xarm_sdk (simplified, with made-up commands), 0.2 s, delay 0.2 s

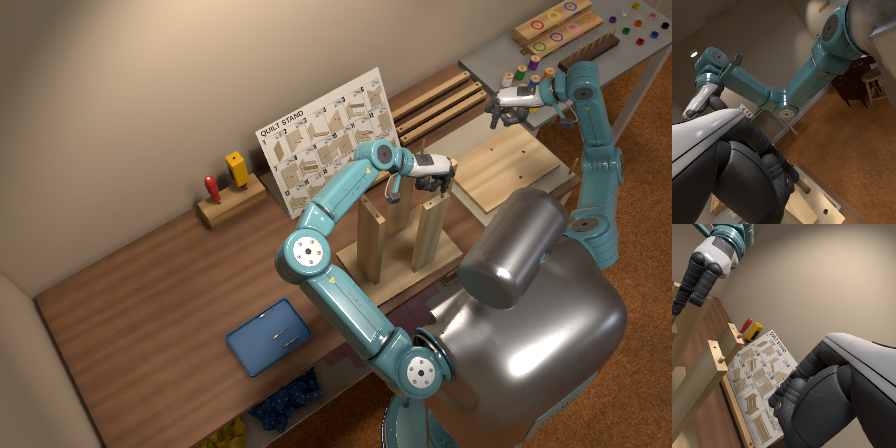R 415 -293 1251, 16 26 -95, 75 59 29, 0, tips 21 44 80, 17 47 124, 6 43 75. L 362 -95 1211, -18 -28 -94, 28 91 -32, 0, tips 21 -44 81, 17 -48 125, 6 -43 74. Base. Camera -164 540 2397, 43 -27 -86, -57 -82 -2
right.set_servo_cartesian([414.7, -292.8, 1250.5, 163.0, -5.7, 129.8])
right.set_gripper_position(0)
right.move_thumb(20.9, 43.7, 80.3)
right.move_index(17.4, 46.6, 124.1)
right.move_middle(6.2, 43.4, 74.7)
left.set_servo_cartesian([361.7, -94.6, 1211.2, -161.3, -5.1, 161.1])
left.set_gripper_position(0)
left.move_thumb(20.8, -44.1, 80.5)
left.move_index(17.2, -47.8, 124.5)
left.move_middle(5.7, -43.4, 74.0)
base.move(0.0, 0.0, 0.0)

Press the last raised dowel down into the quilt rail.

right.set_servo_cartesian([415.2, -293.0, 1250.3, 163.0, -5.7, 129.8])
right.move_thumb(20.9, 43.9, 80.0)
right.move_index(16.8, 48.0, 125.0)
right.move_middle(6.1, 43.6, 74.7)
left.set_servo_cartesian([361.5, -94.4, 1202.5, -161.5, -5.2, 161.0])
left.move_thumb(21.5, -43.6, 79.8)
left.move_index(17.0, -47.8, 124.8)
left.move_middle(5.7, -43.4, 73.9)
base.move(-0.1, 0.0, 0.0)
